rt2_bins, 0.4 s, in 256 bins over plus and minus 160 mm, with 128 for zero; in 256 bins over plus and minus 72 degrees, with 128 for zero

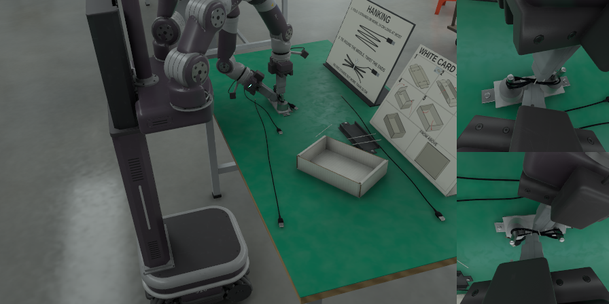R 429 33 66, -1 0 -100, -12 99 0, 0. L 406 47 34, 72 -33 -61, -37 -93 6, 0. Base. Camera -91 -1401 838, 17 81 -56, 97 -25 -7

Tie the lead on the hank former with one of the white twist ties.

0 128 128 128 128 128 128 222 128 128 128 128 128 128 255 128 128 128
